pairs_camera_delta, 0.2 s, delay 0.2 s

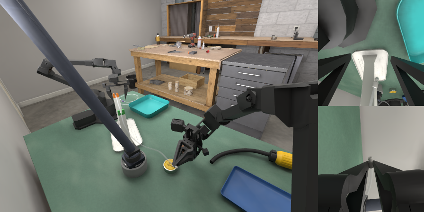R 49 173 445, -70 55 -46, -16 -75 -65, 8. L -236 -41 863, 12 98 18, 98 -15 15, 66. Camera 502, -5 -87 -50

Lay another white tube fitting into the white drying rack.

R: position x=+0 y=+0 z=+0 grip=-8 | L: position x=+8 y=-32 z=+18 rotation rx=+0.8 ry=-0.1 rz=+0.9
